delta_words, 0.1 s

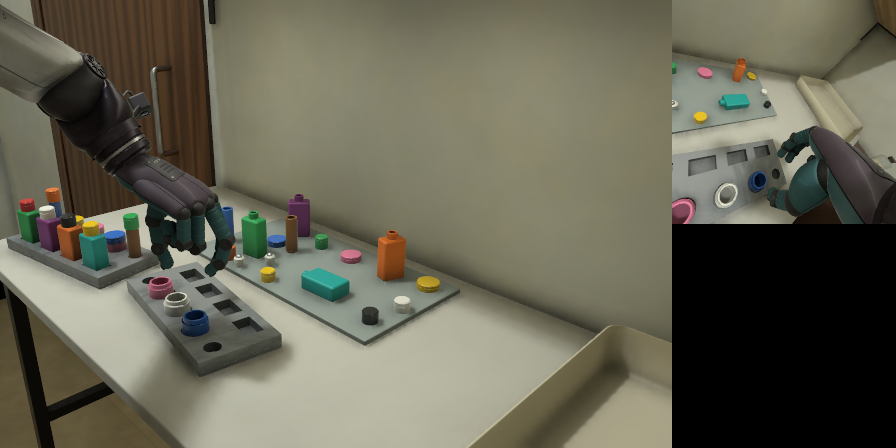R -175 314 670, 0 100 0, 99 0 -17, 43, tips 15 18 125, 24 76 126, 7 76 125, -10 40 66, -21 39 59. Base. Camera 430, 0 37 93, 100 -1 0

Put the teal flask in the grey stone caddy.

R right 0 open 8t500488501i497514501m498483488r500500500l500500499 B500500500
